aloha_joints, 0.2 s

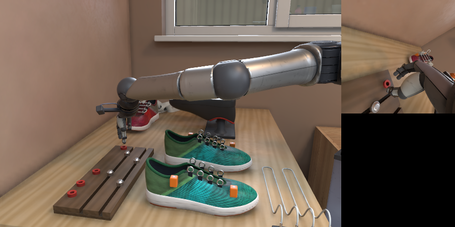R joints 85 14 -80 66 65 -52 47, 377 -627 60, 0 0 -100, -45 -89 0, 30, tips 12 18 105, 20 61 105, 5 61 106, -8 34 55. Torso joints 743. Base. Camera 855 112 382, -66 -70 -27, -73 68 0
[1.477, 0.240, -1.404, 1.159, 1.135, -0.904, 0.825, 0.37, 0.012, 0.018, 0.105, 0.020, 0.061, 0.105, 0.005, 0.061, 0.106, -0.008, 0.034, 0.055, 0.743, 0.000, 0.000, 0.000]

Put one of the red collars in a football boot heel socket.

[1.443, 0.245, -1.378, 1.142, 1.142, -0.880, 0.848, 0.37, 0.012, 0.017, 0.105, 0.020, 0.061, 0.105, 0.005, 0.061, 0.106, -0.008, 0.034, 0.055, 0.743, 0.000, 0.000, 0.000]
